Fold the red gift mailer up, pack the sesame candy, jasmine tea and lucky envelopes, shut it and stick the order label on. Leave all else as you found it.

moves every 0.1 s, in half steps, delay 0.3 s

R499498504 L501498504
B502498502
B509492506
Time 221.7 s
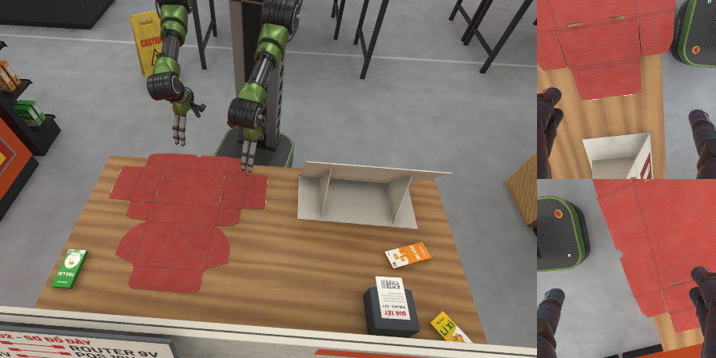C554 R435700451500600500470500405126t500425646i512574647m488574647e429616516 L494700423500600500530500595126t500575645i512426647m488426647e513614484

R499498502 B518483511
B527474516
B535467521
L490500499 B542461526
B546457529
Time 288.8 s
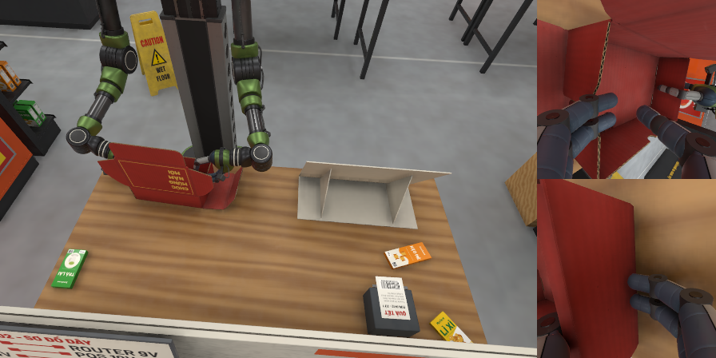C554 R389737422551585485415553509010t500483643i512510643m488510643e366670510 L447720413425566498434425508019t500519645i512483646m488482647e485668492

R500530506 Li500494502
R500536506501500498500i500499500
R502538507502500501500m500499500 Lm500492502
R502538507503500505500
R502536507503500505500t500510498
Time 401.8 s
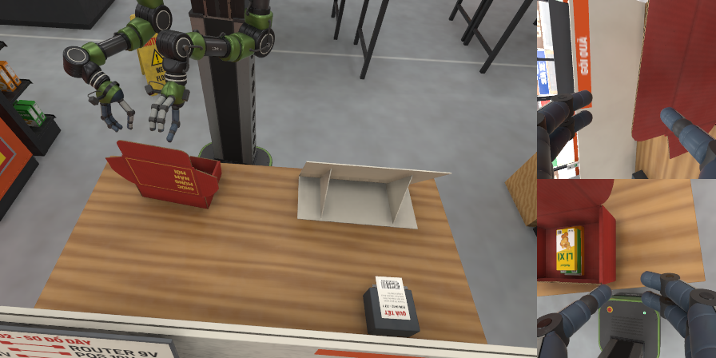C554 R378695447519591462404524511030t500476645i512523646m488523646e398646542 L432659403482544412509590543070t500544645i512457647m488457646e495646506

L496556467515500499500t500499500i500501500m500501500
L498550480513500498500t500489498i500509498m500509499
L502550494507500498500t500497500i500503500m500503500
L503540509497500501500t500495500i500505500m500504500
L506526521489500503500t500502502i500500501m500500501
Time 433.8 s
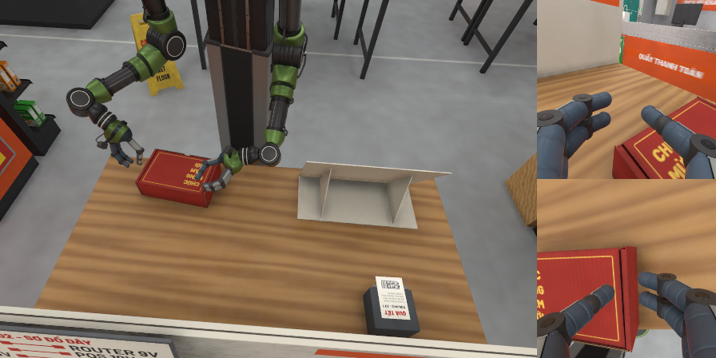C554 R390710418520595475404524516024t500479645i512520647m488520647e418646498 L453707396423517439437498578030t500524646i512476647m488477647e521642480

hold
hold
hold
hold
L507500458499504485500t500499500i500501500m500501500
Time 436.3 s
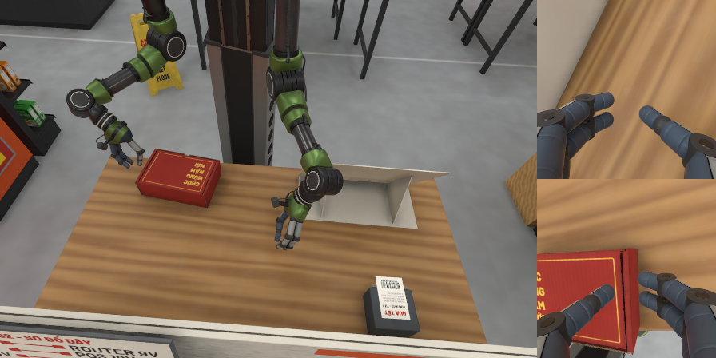C554 R390710417520595476404524516024t500479645i512520647m488520647e418646498 L518713346465573442472551581026t500522645i512479646m488480646e518646446

L642506491492502472500
L640506494494502473500
L640506494493504475500
L639506492495504475500
L640504490495506475500
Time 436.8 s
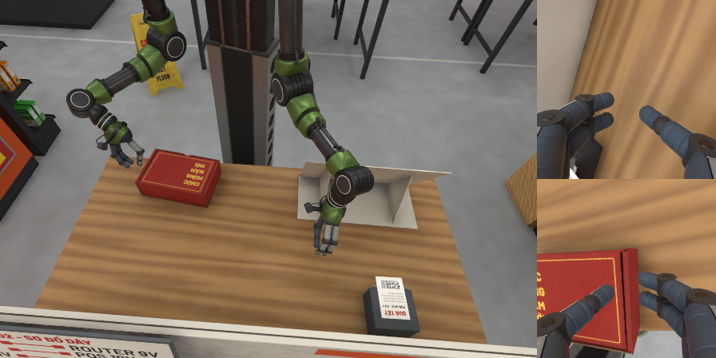C554 R390710417520595476404524516024t500479645i512520647m488520647e418646498 L550715342480576438484560579026t500522645i512479646m488480646e524645438

L640502488495506475500
L639500486497506476500
L639496479499504477500
L632492475498504479500
L595490480
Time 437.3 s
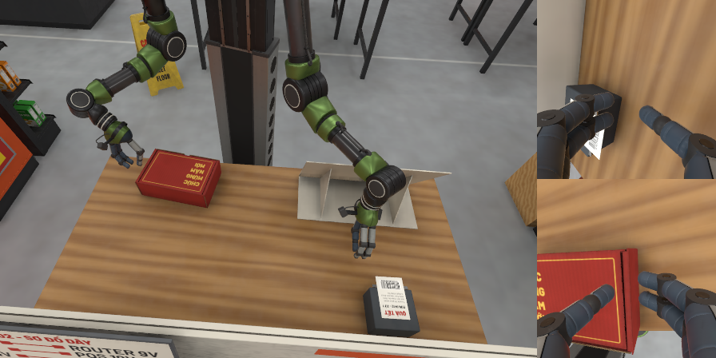C554 R390710417520595476404524516024t500479645i512520647m488520647e418646498 L578716340489576436498564577026t500522645i512479646m488480646e533642429

L552492489499502491500
hold
hold
hold
hold
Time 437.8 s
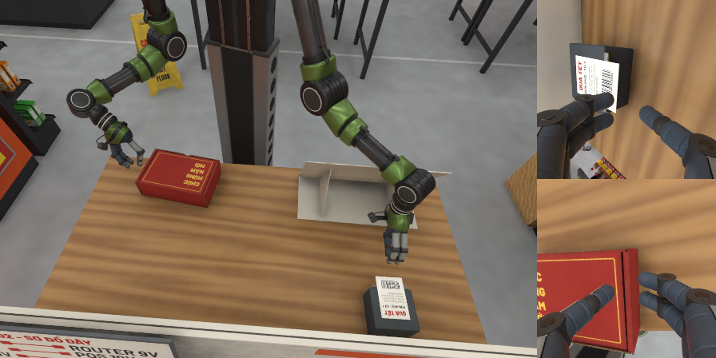C554 R390710417520595476404524517024t500479645i512520647m488520647e418646498 L596715336495576436505564576026t500522645i512479646m488480646e543637421

hold
hold
L499498504
hold
hold
hold
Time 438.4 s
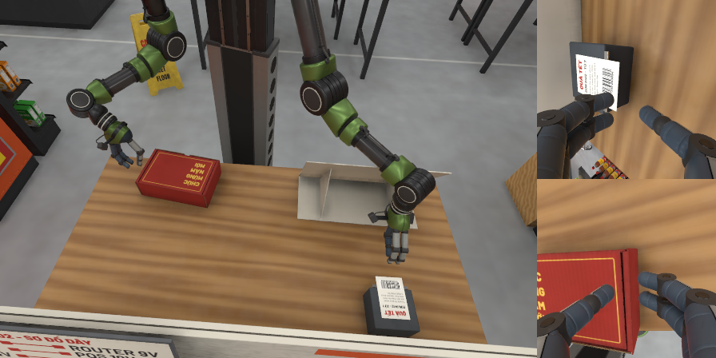C554 R390710417520595476404524517024t500479645i512520647m488520647e418646498 L596715336495576436506564576026t500522645i512479646m488480646e543637422

hold
L493526477489498501500
L488550452479496502500
L487554435474496502500
L491538436479498502500
L494518446
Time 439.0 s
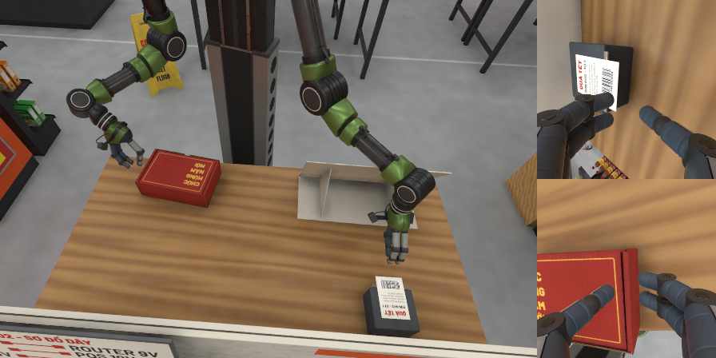C554 R390710417520595476404524516024t500479645i512520647m488520647e418646498 L596715336495576435505565576026t500522645i512479646m488480646e543637421

L495506456
L495498463
L495496469
L498496479
hold
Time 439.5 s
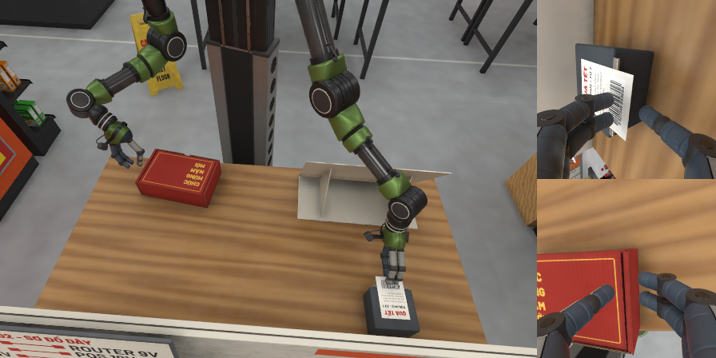C554 R390710417520595476404524516024t500479645i512520647m488520647e418646498 L594723323495567426504574567026t500522645i512479646m488480646e549630411

hold
hold
hold
hold
hold
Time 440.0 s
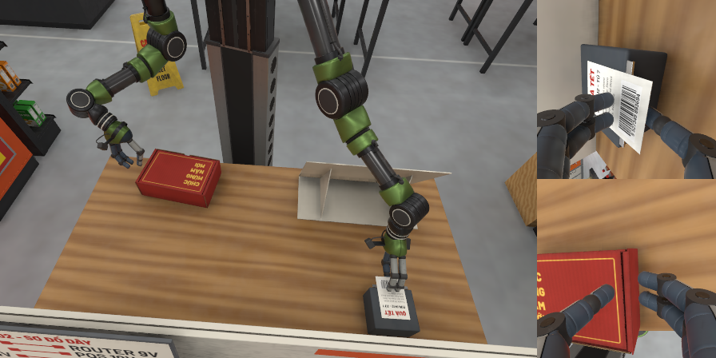C554 R390710417520595476404524517024t500479645i512520647m488520647e418646498 L594723319496567426504574567026t500522645i512479646m488480646e551627407

L497496501
hold
hold
L499496504
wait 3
L498496506t500497500i500503500m500503500
L499496508t500496500i500504500m500504500
L499496510
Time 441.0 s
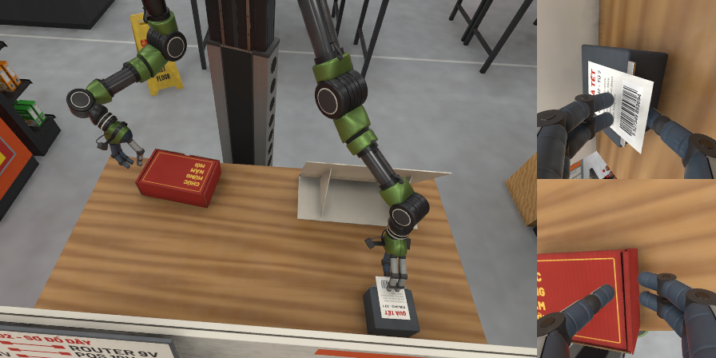C554 R390710417520595476404524516024t500479645i512520647m488520647e418646498 L594723319496567426504574567026t500522645i512479646m488480646e550627407

L499496510t500496500i500504500m500504500
L499498510t500496500i500504500m500504500
L499496508t500496500i500504500m500504500
L499496508t500496500i500504500m500504500
L499496510t500496500i500504500m500504500
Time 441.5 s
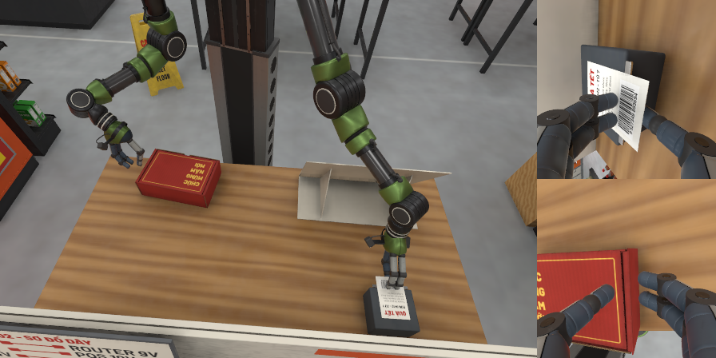C554 R390710417520595476404524516024t500479645i512520647m488520647e418646498 L593723321496567426504574567015t500516645i512484646m488485646e549629409

Lt500496500i500504500m500504500
L499498508t500496500i500504500m500504500
Lt500496500i500504500m500504500
L499496504t500496500i500504500m500499500
L499488497t500495500i500499500
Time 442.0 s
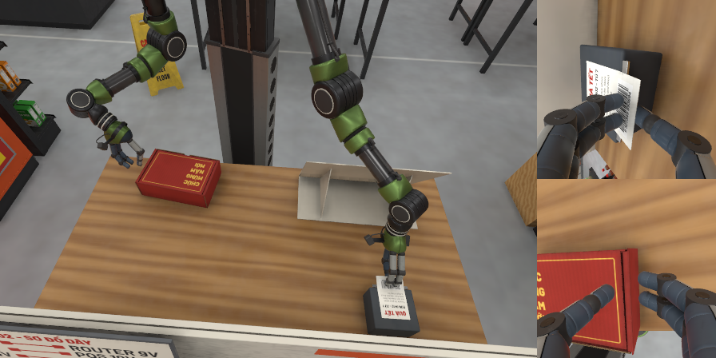C554 R390710417520595476404524517024t500479645i512520647m488520647e418646498 L594723322496567426504574567004t500511645i512489646m488490646e549630411

L498476493t500498499i500502499m500504499
L499464485t500496497i500506497m500506498
L498454479t500494496i500508496m500508497
L498444474i500506498m500506498
L496434472
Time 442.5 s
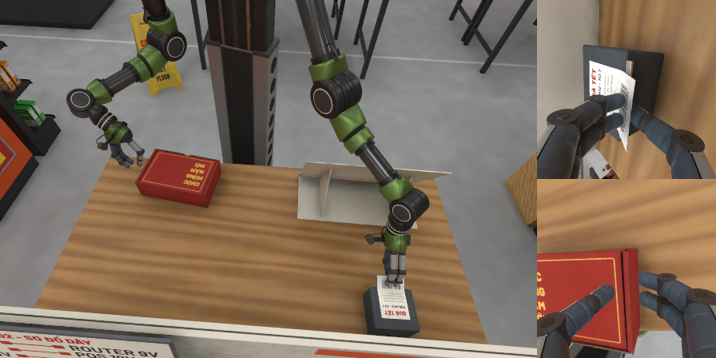C554 R390710417520595476404524517024t500479645i512520647m488520647e418646498 L594720321496567426504574567000t500507645i512492646m488492646e548631411

L496424465
L495418463
L496410459
L496410459
L495432469
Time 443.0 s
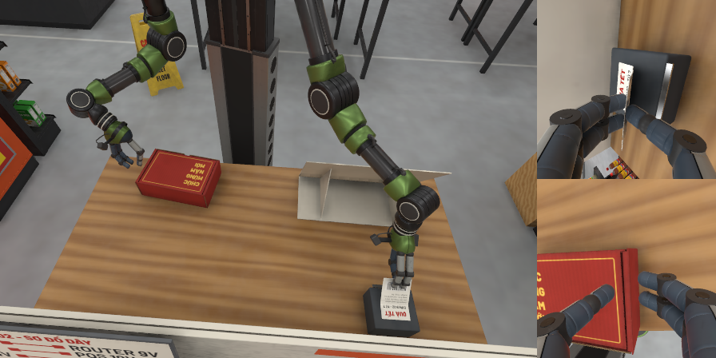C554 R390710417520595476404524517024t500479645i512520647m488520647e418646498 L593707314496567426504574567000t500507644i512493646m488493646e546631410

L497460482
hold
hold
hold
hold
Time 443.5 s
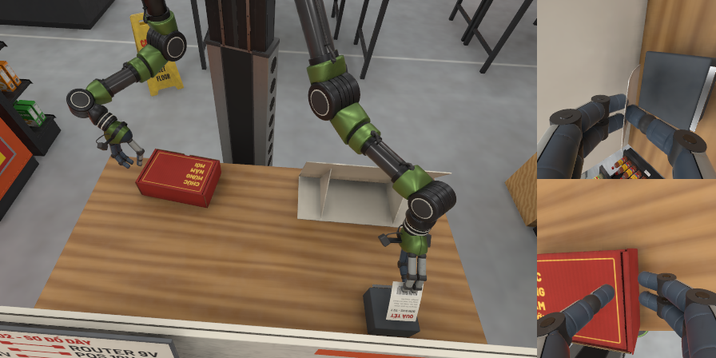C554 R390710417520595476404524516024t500479645i512520647m488520647e418646498 L593696309496567426504574567000t500507644i512493646m488493646e546630408

L455492521
L412490539501500498500
L373492556
L362492565
L360498571499502497500
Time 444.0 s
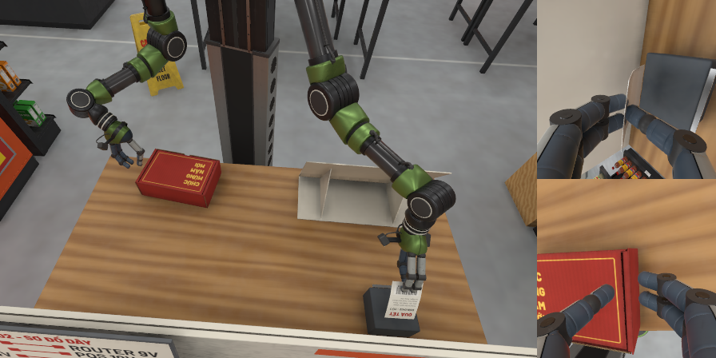C554 R390710417520595476404524517024t500479645i512520647m488520647e418646498 L590696309496567426504574567000t500507644i512493646m488493646e546630409

L361504573
L365508575501502498500
L365510575
L366510577
L366508577
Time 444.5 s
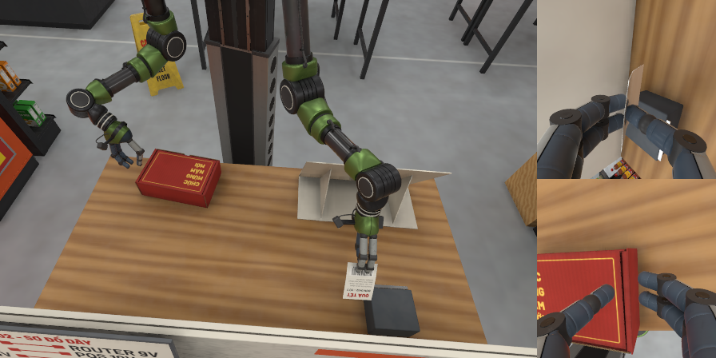C554 R390710417520595476404524517024t500479645i512520647m488520647e418646498 L563695322497568426505574567000t500507644i512493646m488493646e528642427

L366506579
L368504580500502500500
L368504580
L370502578502504501500
L370498578
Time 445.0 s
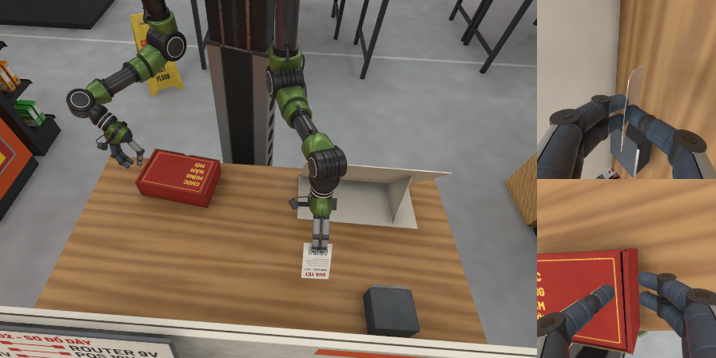C554 R390710417520595476404524516024t500479645i512520647m488520647e418646498 L534697338497568427506573568000t500507644i512493646m488493646e516646451

L369496580
L369494580499506502500
L371492583499506502500
L371488583499508502500
L373486583t500495499i500505498m500505498
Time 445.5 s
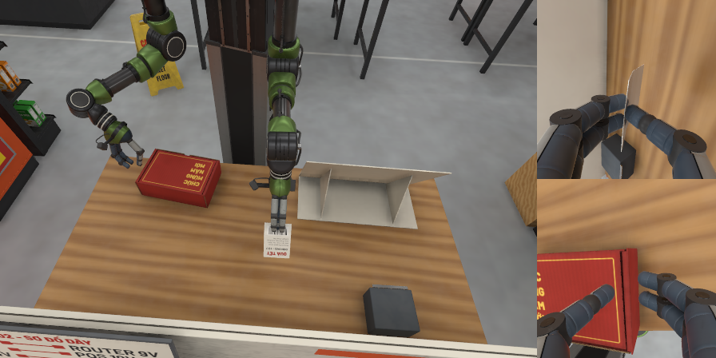C554 R390710417520595476404524517024t500479645i512520647m488520647e418646498 L507697353497569428507572569000t500507644i512493646m488493646e517645467

L375486584499508502500
L374486586499508502500
L375486588499508502500
L377486591501508503500
L378486593501508503500
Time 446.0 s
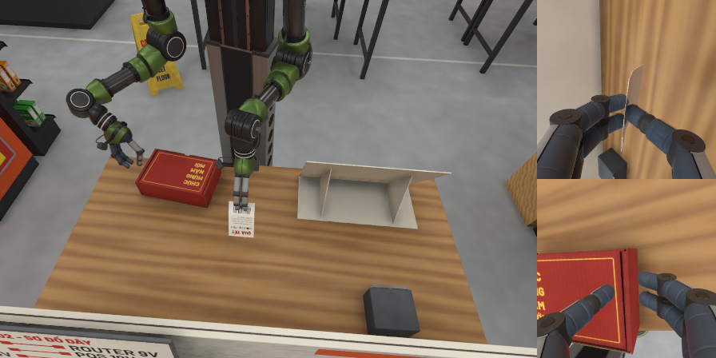C554 R390710417520595476404524516024t500479645i512520647m488520647e418646498 L482695369494568427510573568000t500506645i512493646m488493646e527643472

L379486596501508503500
L380490598499508502500
L384492601
L387496605499506504500
L389498610499506504500
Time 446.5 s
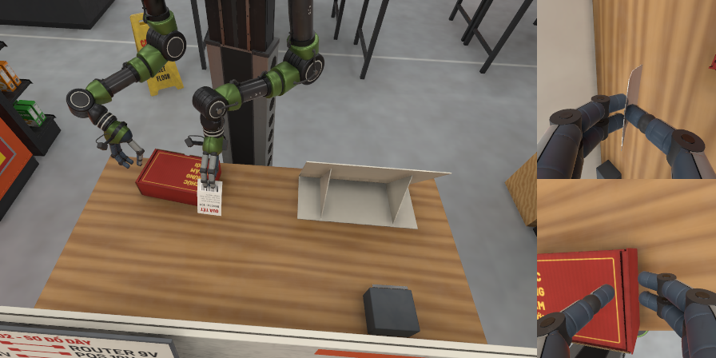C554 R390710417520595476404524516024t500479645i512520647m488520647e418646498 L457692387490568427513573567000t500506645i512493646m488493646e533644463

L391502612
L391508612501506503500
L391516610501506503500
L398522602
L426518575
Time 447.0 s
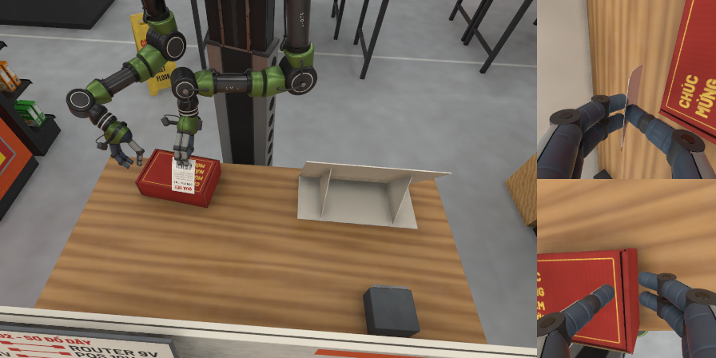C554 R390710417520595476404524517024t500479645i512520647m488520647e418646498 L435692408487567427514574565000t500506645i512493646m488493646e525646454

L457512543
hold
hold
hold
L502498501
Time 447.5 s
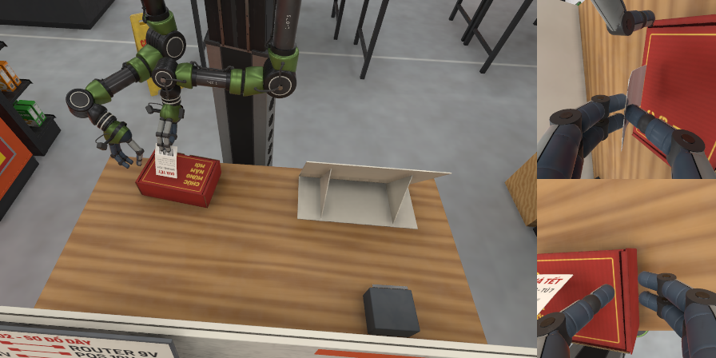C554 R390710417520595476404524516024t500479645i512520647m488520647e418646498 L421695422485567427514574565000t500506645i512493646m488493646e513646452

hold
Lm500506497
L502500501
hold
L504500499
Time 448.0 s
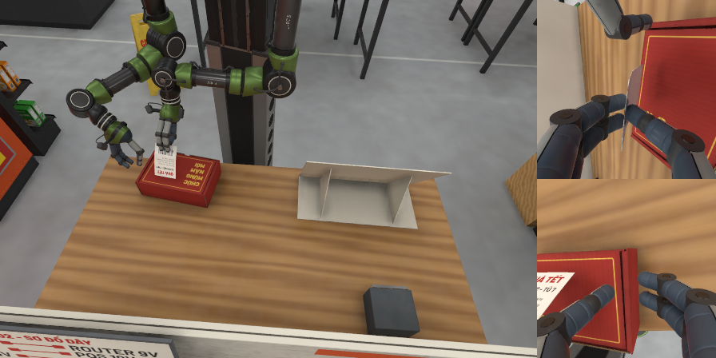C554 R390710417520595476404524516024t500479645i512520647m488520647e418646498 L421695422485567427514574566000t500506645i512493646m488493646e513646452

hold
hold
hold
R503498503500498500500 L501518503
R507498504 L501534503
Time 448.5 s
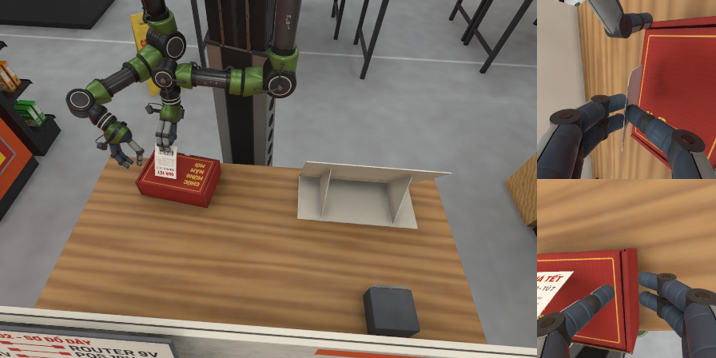C554 R390710417520595476404524516024t500479645i512520647m488520647e418646498 L421695422485567427514574566000t500507645i512493646m488493646e514646452

L503544503
R512500502501498503500 L503540503
R542502492510500509500 L506536514
R579506483520502517500 L509536526
R608510476527504521500 L510538535
R620516473528504524500 L511542537
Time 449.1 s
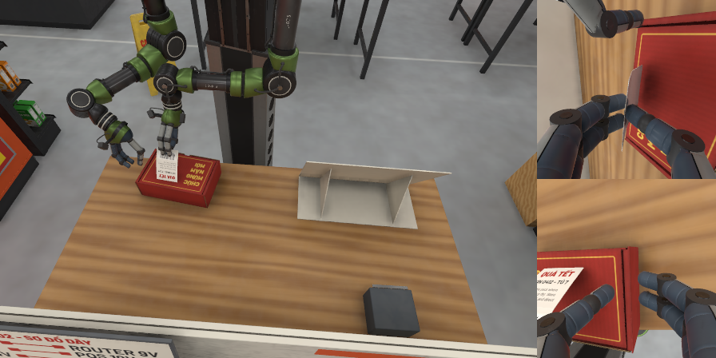C554 R391710418520595476404524516024t500479645i512520647m488520647e419646499 L421702422485567427514574565000t500507645i512493646m488493646e513646452

R613520475526504523500 L510544535502500501500
R600522477521502519500 L507546530504500499500
R575526482517502514500 L505546523509500499500
R552528487512500510500 L503544516511500499500
R532528493 L503538511511500499500
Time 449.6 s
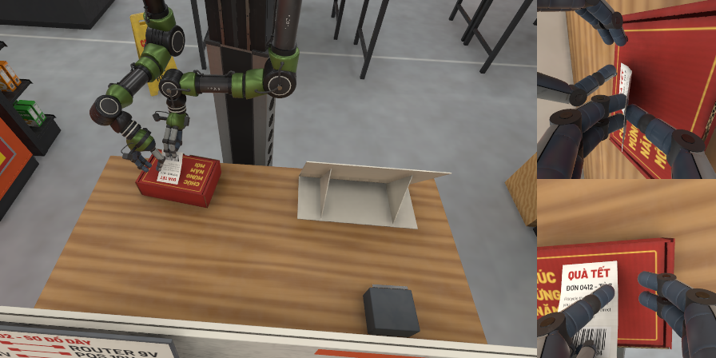C554 R411713413504600494402506520024t500479645i512520647m488520647e415646502 L423710428485567427514574565000t500507645i512493646m488493646e514646452

R515526499 L502530507509500499500
R508522502 L503518505
R501520503
R501516503
hold
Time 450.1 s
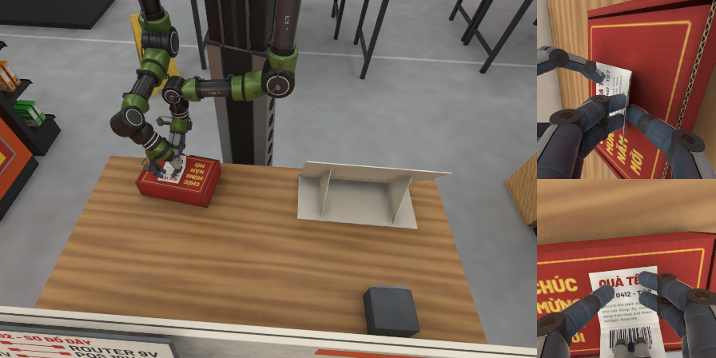C554 R419719411498600500402498521024t500479645i512520647m488520647e413646499 L423718431485572432515570570000t500507645i512493646m488493646e512646452

R499516502t500499501
Lt500494497i500506498m500506498
Rt500501500i500499500m500498499
Rt500504499i500496499m500496499
Rt500506499i500494499m500494499
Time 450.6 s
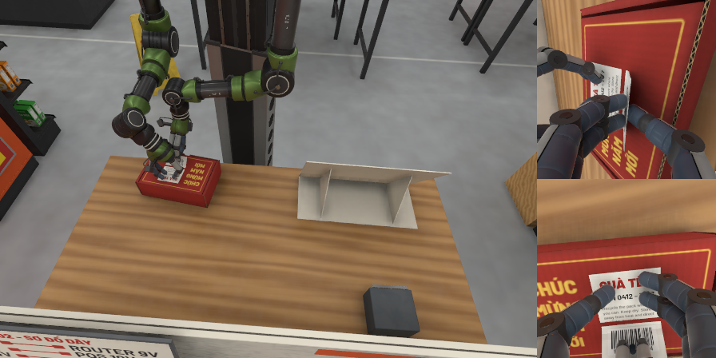C554 R419719411499600499402499521024t500480645i512521646m488520646e413646499 L423719431485572432515569570000t500507645i512493646m488493646e512646452

R499514502t500507498i500493499m500494499
Rt500507498i500494499m500495499 Lt500497499i500503499m500503499
Rt500504500i500497500m500498500 L500496500t500500501i500501500m500501500
Rt500499501i500499501m500501501 L501492498t500502500i500498500m500498500
Rt500497502i500501502m500503501 L501490498t500503500i500497500m500497500
Rt500495502i500502501m500504501 Lt500504499i500496500m500496500
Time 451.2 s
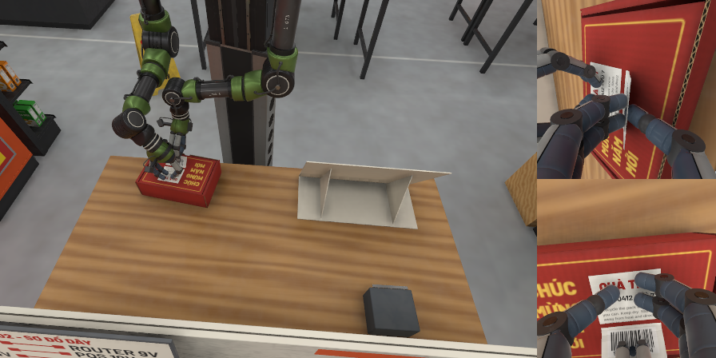C554 R419720411498600499402499521011t500486642i512516644m488513645e413646499 L423719431486572432515569570000t500507645i512493646m488493646e513646452

L501494503t500506499i500494500m500494500
Rt500494502m500505501 L503496505t500506499m500495500
Ri500503502 L502496507m500496500
Rt500493503 Lt500502499i500498500
Rm500504502 L503496509
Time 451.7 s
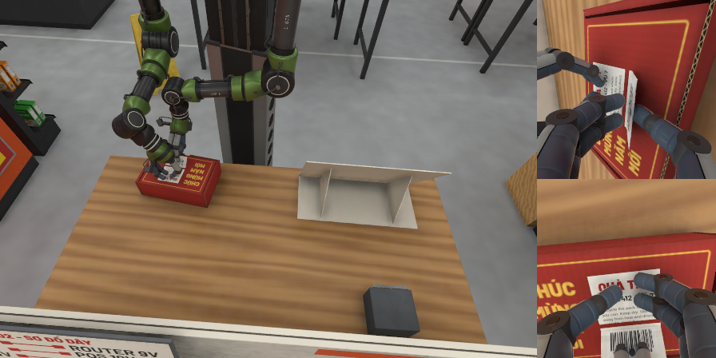C554 R419720411498600499402499521011t500487643i512516644m488514645e413646499 L423718431486572432515569570010t500515646i512488646m488488646e513646452

L503496509
L503496511t500499499
Lt500498499
L503496511
L503494511
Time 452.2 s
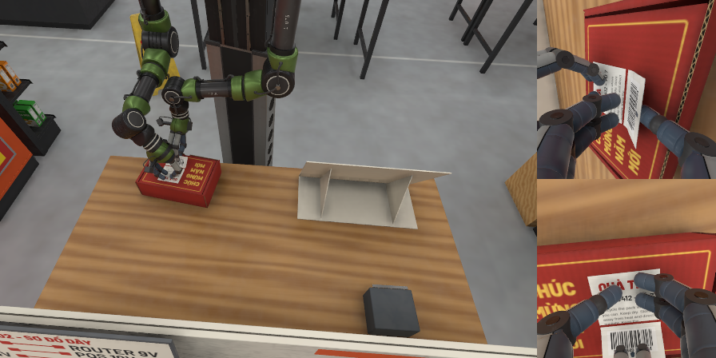C554 R419720411498600500402499521012t500487643i512516645m488516645e413646499 L423718431486572432515570570016t500519645i512485646m488485646e513646452

Lt500498499
L503494511
Lt500498499
Rt500493503 L503496511t500498500
L503496511t500498500
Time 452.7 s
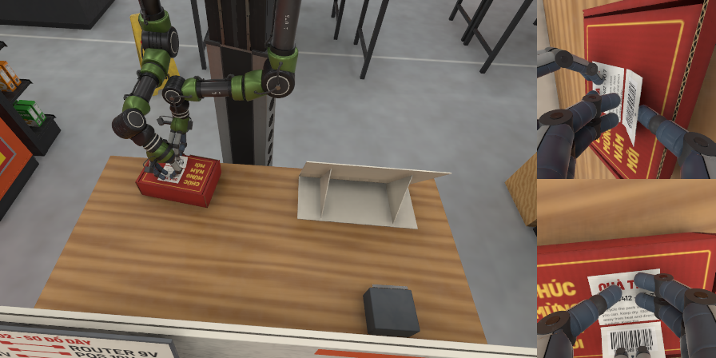C554 R419720411499600500402499521012t500487643i512516645m488516645e413646499 L424717432486572432515570570015t500517645i512485646m488485646e513646452

L503496511t500498500
hold
L503496511
Lt500499499
L503496511
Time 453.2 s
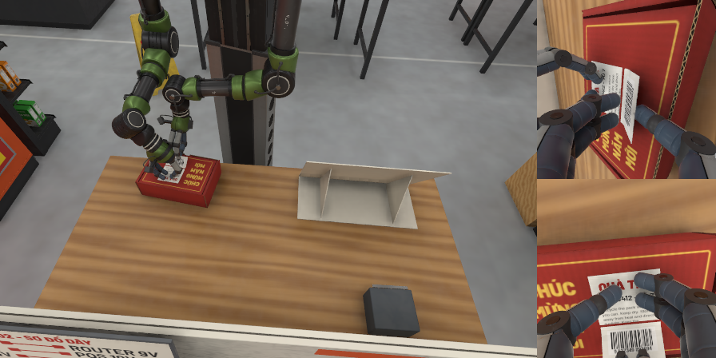C554 R419720411499600500402499521012t500487643i512516645m488516645e413646499 L424717433486572432515570570013t500516646i512485646m488485646e513646452

L503494511
L502494513
L502494513
L503494518t500500499
Rt500494502m500501501 L503496516t500501500
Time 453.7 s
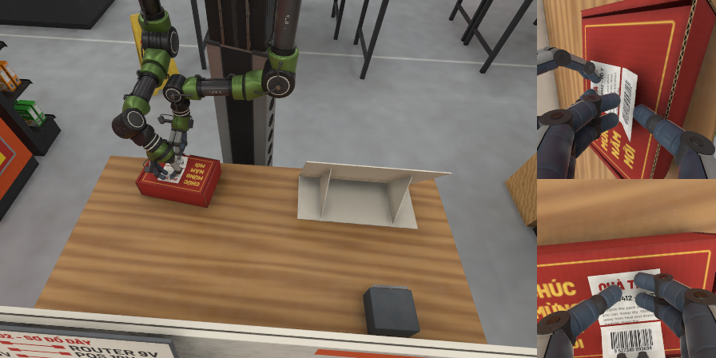C554 R419720411499600500402499521012t500487643i512516645m488516645e413646499 L424717434486572432515570570013t500515646i512485646m488485646e513646452

L505498518
L506496521
L507496519
hold
hold
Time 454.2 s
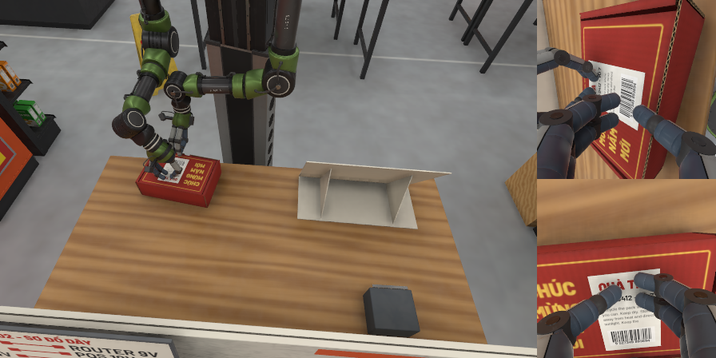C554 R419720411498600499402499521012t500486643i512516645m488516645e413646499 L425716437485572432515569570013t500515645i512485646m488485646e514646453

L501500503
hold
hold
hold
hold
L501502498
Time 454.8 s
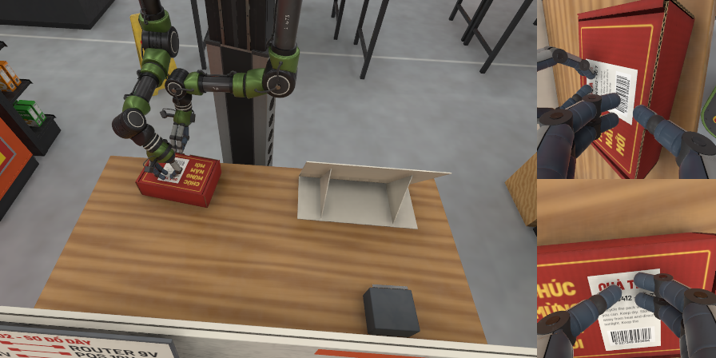C554 R419720411498600499402499521012t500486643i512516645m488516645e413646499 L425716439486572432515569570013t500515645i512485646m488485646e514646453

hold
hold
L501500498
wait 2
R501502503 L516494516
R503494505 L536486532
R506484521 L569476535
R511480539t500494502i500503501m500504501 L595468524
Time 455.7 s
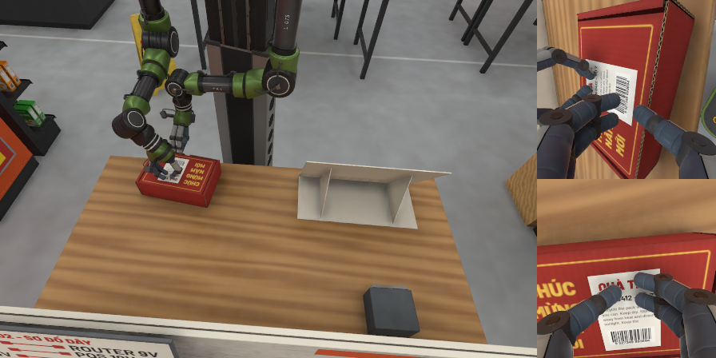C554 R419720411498600499402499521012t500486643i512516645m488515645e413646499 L425716440486572432515569570013t500515645i512485646m488485646e514646452

R514488555i500502501 L620462507
R515504559 L634458494
R513518546 L640460484
R508522528 L633464477
R503520509 L594476482
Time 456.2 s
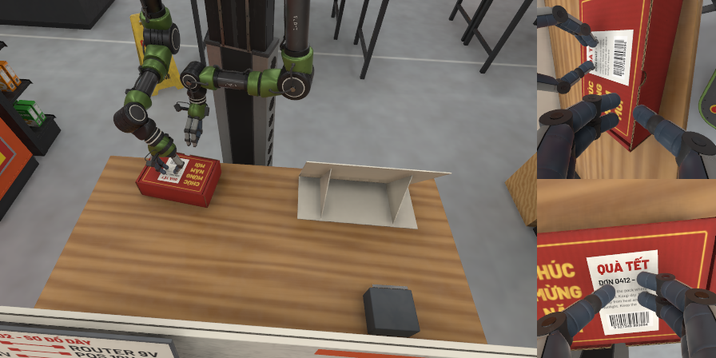C554 R421718418499600500402499521023t500479646i512520647m488519646e414645506 L443710444485572432515569571013t500515645i512485646m488485646e532645448

R501516503 L552488487
R499516504 L518496495
R499514504t500498501i500499500
R497506503
R498496506
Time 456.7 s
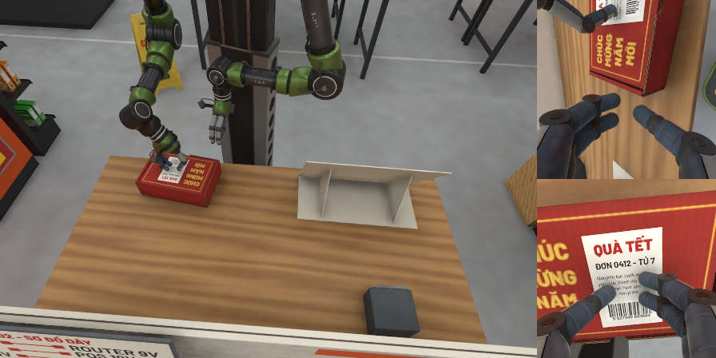C554 R422720421499600499402499521023t500480645i512521647m488519646e414645509 L461705441485572432515569571013t500515645i512485646m488485646e548640443

R502488520t500498501
R507482538t500498501
R511490550t500499500
R511504556t500501500
R508518540
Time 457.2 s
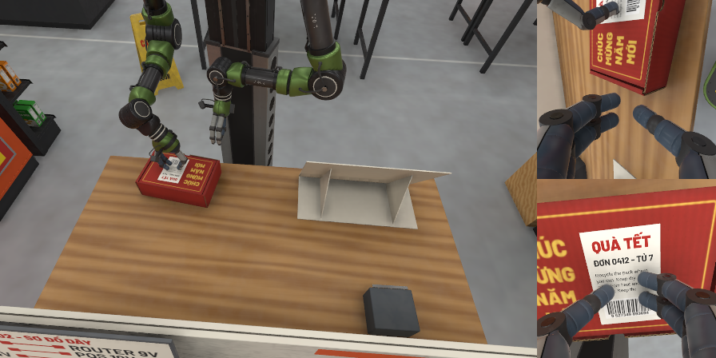C554 R422718423499600500402499521024t500478646i512520647m488519646e414644511 L461705440485572432515569571013t500515645i512485646m488485646e548640443

R503522522
R501520509
R499516504
R499516504t500499500
hold
